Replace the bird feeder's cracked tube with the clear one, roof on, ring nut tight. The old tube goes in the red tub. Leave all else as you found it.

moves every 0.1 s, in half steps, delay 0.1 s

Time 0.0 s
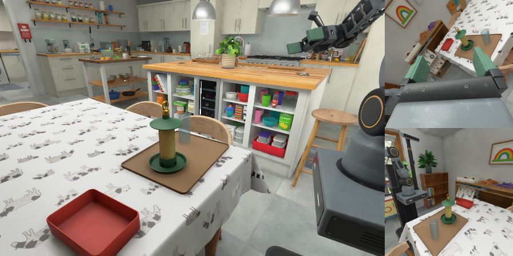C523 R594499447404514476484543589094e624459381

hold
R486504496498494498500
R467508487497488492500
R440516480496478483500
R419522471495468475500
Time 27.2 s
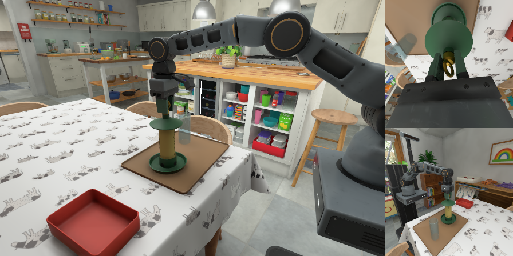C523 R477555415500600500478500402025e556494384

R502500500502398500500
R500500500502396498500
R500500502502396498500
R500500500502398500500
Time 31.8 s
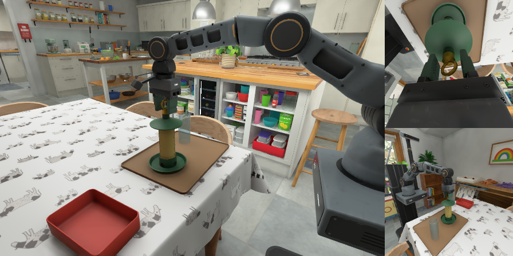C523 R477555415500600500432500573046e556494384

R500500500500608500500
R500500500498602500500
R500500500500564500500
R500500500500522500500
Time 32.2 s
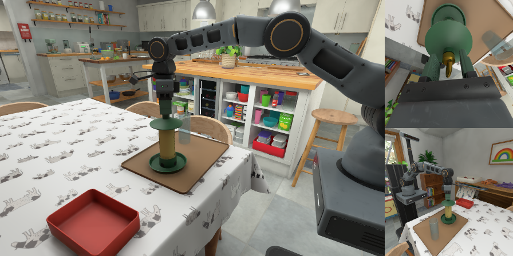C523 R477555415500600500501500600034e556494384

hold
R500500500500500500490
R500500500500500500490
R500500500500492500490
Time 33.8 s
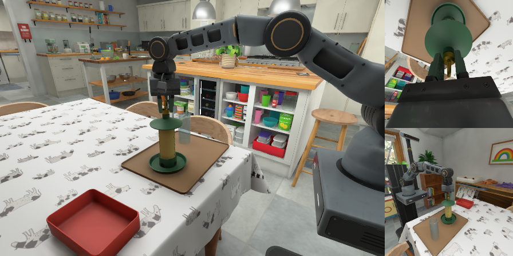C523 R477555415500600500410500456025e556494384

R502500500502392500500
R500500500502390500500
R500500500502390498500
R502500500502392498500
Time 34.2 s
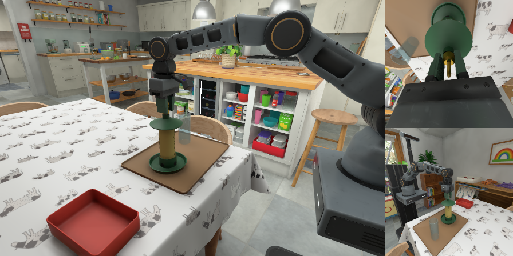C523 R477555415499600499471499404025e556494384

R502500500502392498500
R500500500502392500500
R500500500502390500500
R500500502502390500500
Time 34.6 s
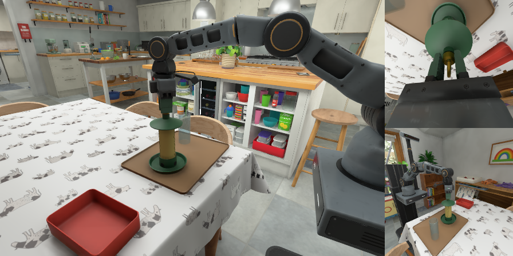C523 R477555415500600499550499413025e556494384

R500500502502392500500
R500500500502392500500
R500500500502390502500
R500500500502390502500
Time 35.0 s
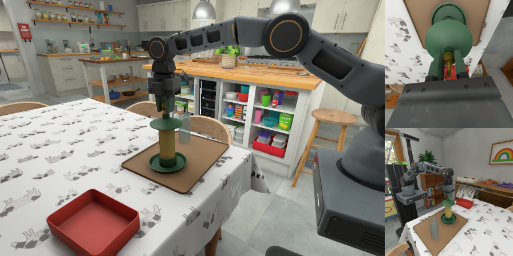C523 R477555415501600499598499478025e556494384

R500500502502392500500
R500500502502392500500
R500498500500392500500
R500496500500398500500
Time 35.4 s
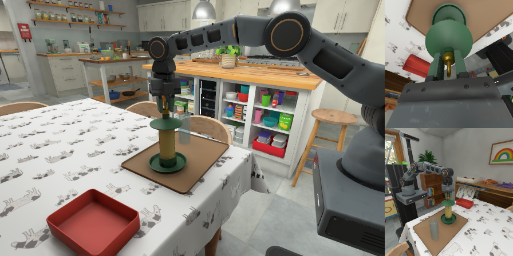C523 R477555415500600500583500556025e556494384

R500496500500436500500
R500494500
hold
R500498500500500500500
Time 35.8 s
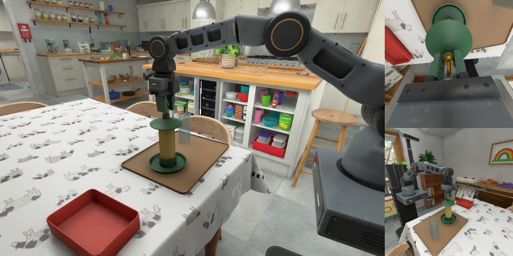C523 R477554415500600500556500583025e556494384

hold
hold
R502482500
R506466501
R527454506500506500500
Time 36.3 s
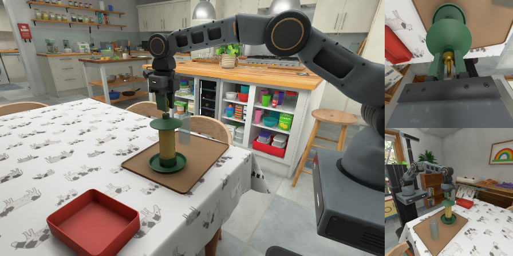C523 R478550415500600500555500583025e557493384

R555454513500510500500
R580470521500512500500
R594498523500516500500
R588536520500518498500
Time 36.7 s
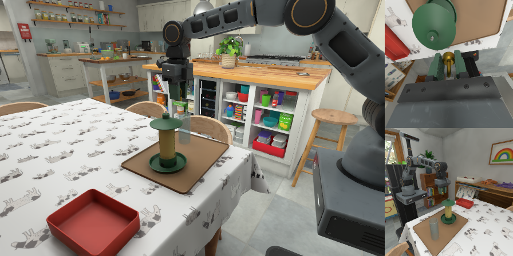C523 R493545419499600500563501578025e570478383

R574568518500520498500
R554590515500520498500
R541598510500522500500
R529606506500522500500
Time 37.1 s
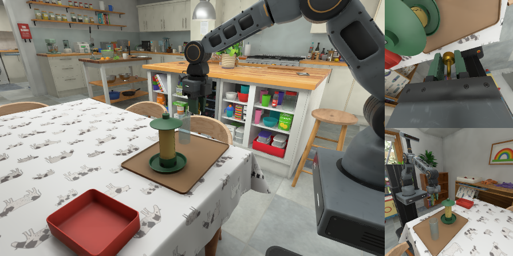C523 R506563422500600500574500567025e574475385

R522608505500520500500
R515608506500520500500
R510606503500518500500
R506604503500516500500
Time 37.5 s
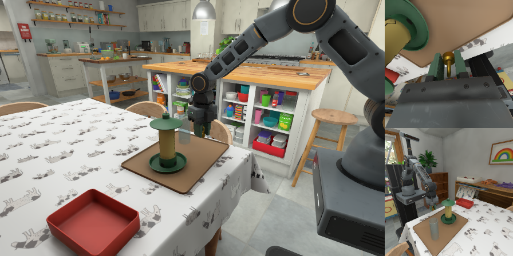C523 R510586423500600500584500555025e568483390

R502596500500512502500
R502578500502508502500
R500560500502504500500
R498540500
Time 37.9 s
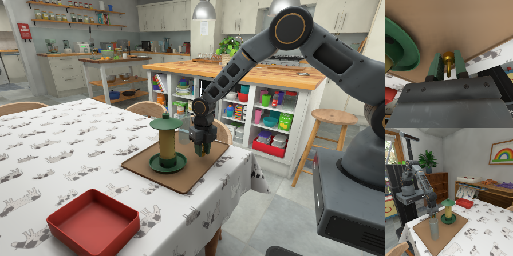C523 R511604423500600500587500549025e562492393

R500524500
R500510500
hold
hold
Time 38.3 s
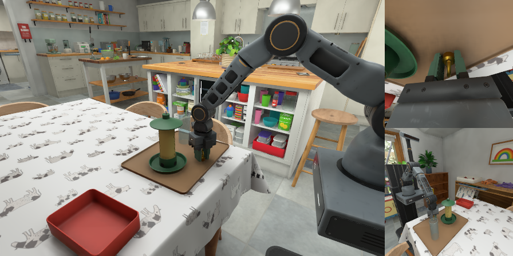C523 R510607423500600500587500549025e561494394

R500500500
hold
hold
hold
R500500500500500500514
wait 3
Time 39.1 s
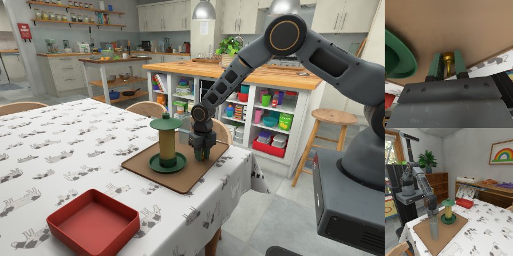C523 R510607423500600500587500549031e561494394

hold
hold
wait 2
R500484500500500500507
R502464500
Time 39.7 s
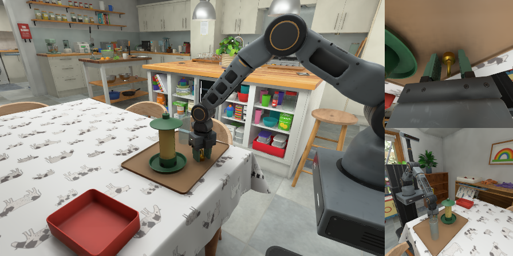C523 R511607423500600500587500549039e561493393

R502438500
R500420500504498503500
R498404498509496505500
R496396497515494508500
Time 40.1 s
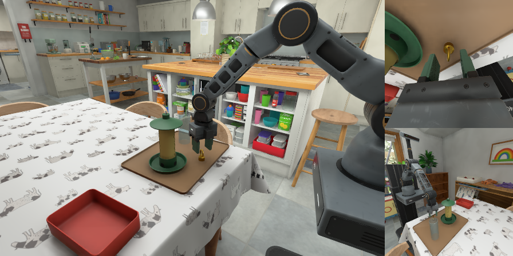C523 R510592423498600503587500550046e568483389

R492394497520494513500
R487396494524492515500
R479396489526492516500
R474398486526492516500
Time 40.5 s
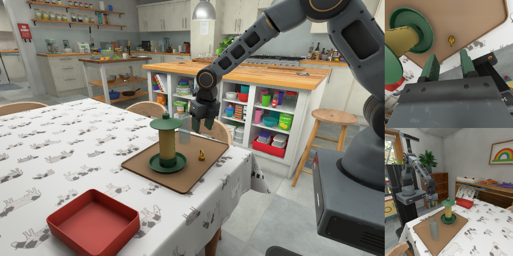C523 R508569422488598518584500555046e578470380

R464402479526490518500
R455408472524490517500
R440422464524492517500
R426444462522492517500
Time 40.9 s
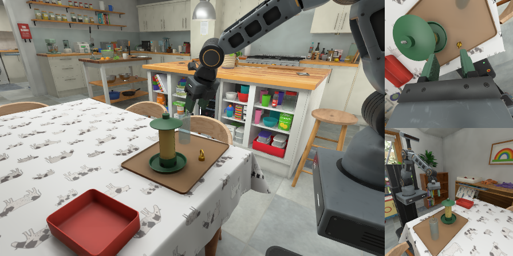C523 R499548417473590535580500560046e585465372

R418478467520492517500
R420510477516494514500
R440528494509496509500
R467530506505498505500
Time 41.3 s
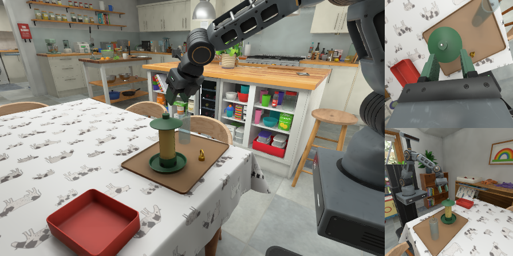C523 R483545411462581545577500564046e576469370

R489520509
hold
hold
hold
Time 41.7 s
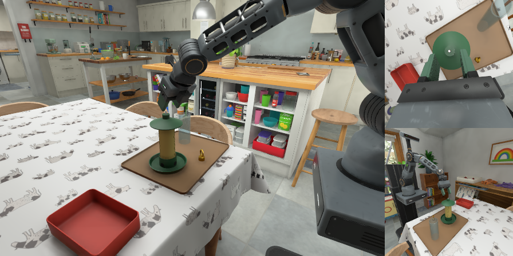C523 R480548412461580546576500565046e574471371

R493512509500498500500
R488526516
R483534520
R483530518500500500467
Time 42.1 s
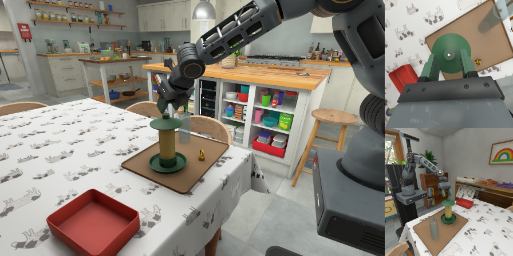C523 R478553415461580546576500565046e571474372

R488526515
R490522513
hold
hold
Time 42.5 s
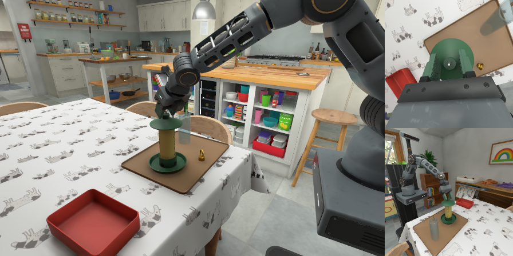C523 R475558417461580546576500565031e568477374

hold
R500500500500500500490
R500500500500500500490
R500500500500500500490
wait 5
R500486500
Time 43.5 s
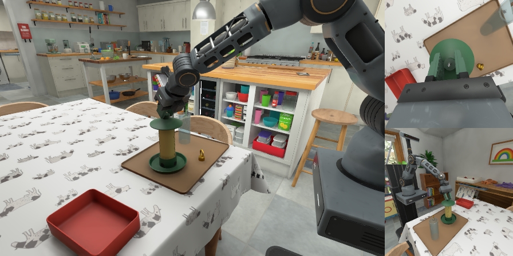C523 R476557417461580546576500565025e568477374

R500470500
R502450500
R502440500
R505436505
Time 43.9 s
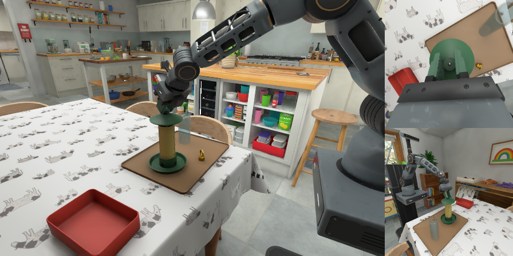C523 R476550417460580546576500565025e571474373

R515442510500502500500
R538460529500506500500
R566480551500508500500
R582502564500510500500
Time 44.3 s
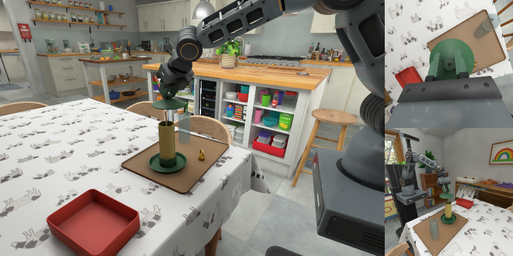C523 R482539422462580547577500563025e579469374

R586520566500512500500
R582538564500514500500
R577552559500514498500
R569566554500514498500
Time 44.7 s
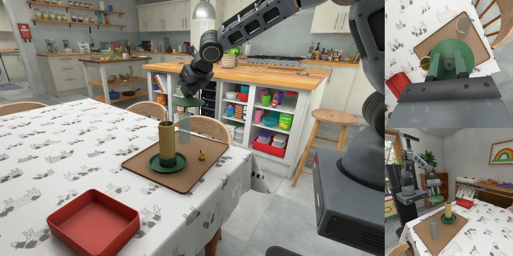C523 R500545436466580550583501556025e585466377

R560578547500516500500
R551588539500516500500
R542594532500514500500
R533602525500514500500
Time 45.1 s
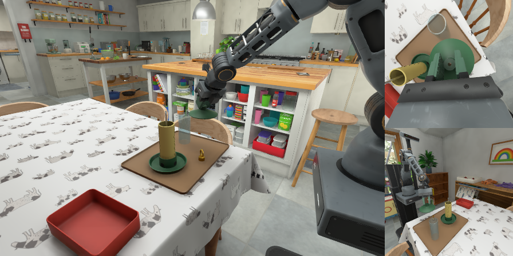C523 R512563446472580553589500546025e582470384

R524604517500512500500
R515602512500512500500
R507596507500510500500
R504580503
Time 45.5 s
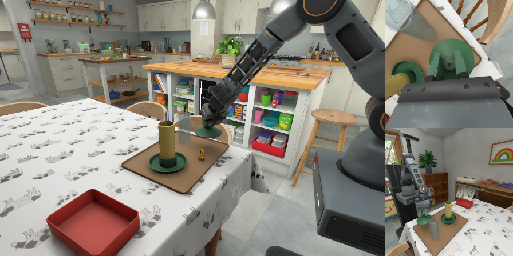C523 R517585449477580555593500538025e572480392

R502560500500502500500
R500538500
R498524500
R500512500
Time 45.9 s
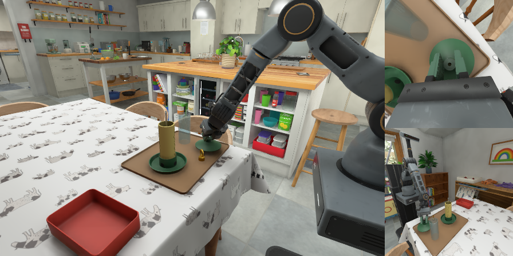C523 R517597449478580556593500536025e568486395

hold
R500504500500500500500
hold
hold
R500500500
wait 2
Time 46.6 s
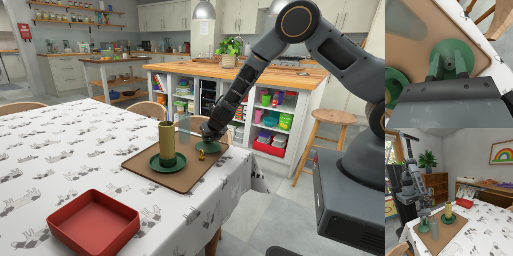C523 R517598449478580556593500536025e568487395

hold
R500500500500500500514
hold
hold
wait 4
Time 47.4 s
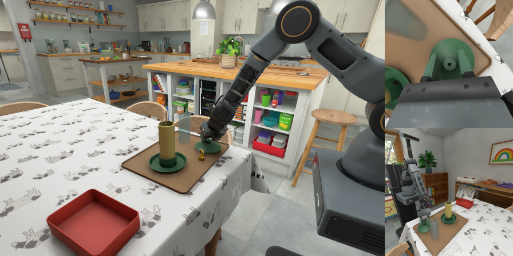C523 R517598449478580556593500536039e567487395

hold
R506486489500500500507
R509468475
R506448458500498500500
R499436447500494500536
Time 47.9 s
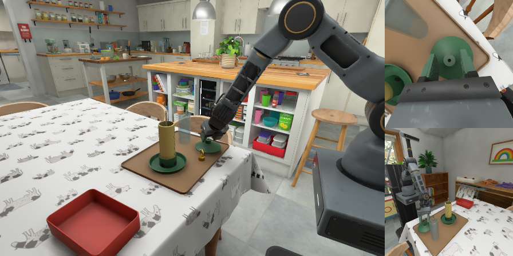C523 R519593446478580556593500537046e571481390

R484428437502490500500
R469428431502486500500
R455434429500482500500
R449436429500482500500
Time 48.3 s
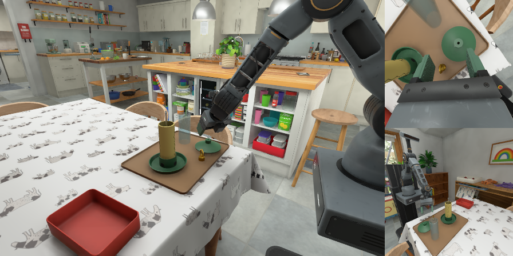C523 R514578432473579555589500545077e577471379

R445438430500482500500
R441440431500480500500
R436444433500482500500
R432450434500482502500
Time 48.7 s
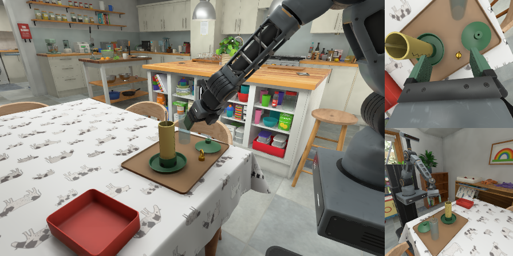C523 R502565417465579551582500557082e580468371

R429462444500486502500
R433480461500488500500
R450504485
R469518504500496500500
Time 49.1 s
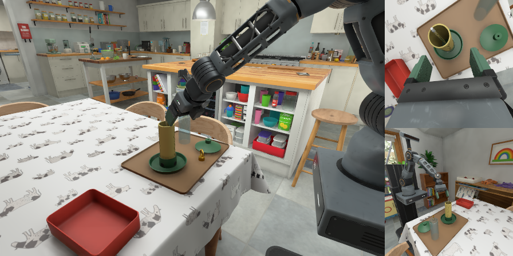C523 R487558406460579547576500565082e575470369

R488516511
R497506506
hold
hold
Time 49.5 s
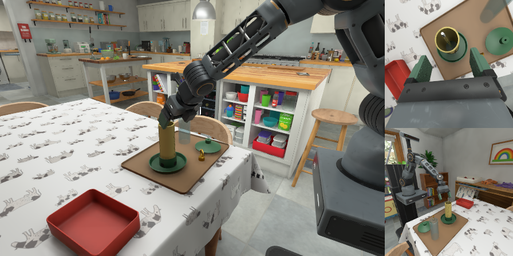C523 R484561407460579547576500565082e573472370

R493514509
R483530518500500502500
R476544525
R476546527
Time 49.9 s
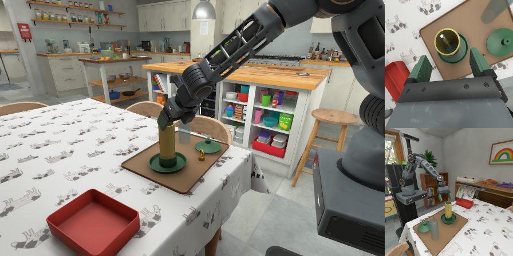C523 R482565410459579546576500565082e568476372

R479538523502500500500
R483530520502500500460
R486524514500500500460
R488520513500500500460
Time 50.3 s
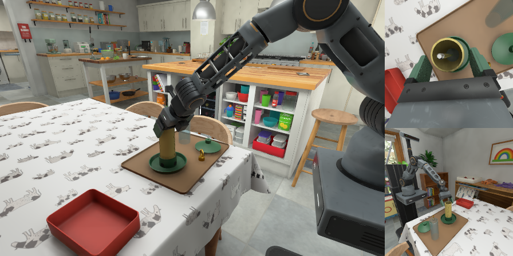C523 R478573414459578547576500565082e563482374

R495512507
R500504502500500502460
R500500500500500500460
R500498500500500500460
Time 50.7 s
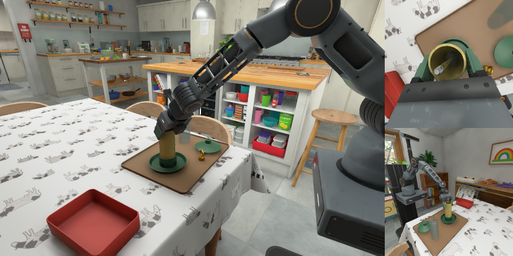C523 R477576416459578547576500565058e562483375

R500500500500500500490
R500500500500500500490
R500500500500500500490
hold
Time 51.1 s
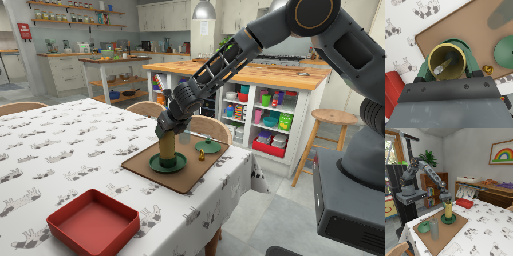C523 R477576416460578547576500565057e562483375

hold
hold
hold
R500484500
R500466500
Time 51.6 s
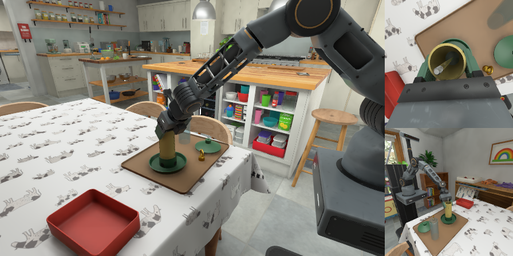C523 R477575416459578547576500565057e562482375

R500446500
R502432500
R502416500
R502402500
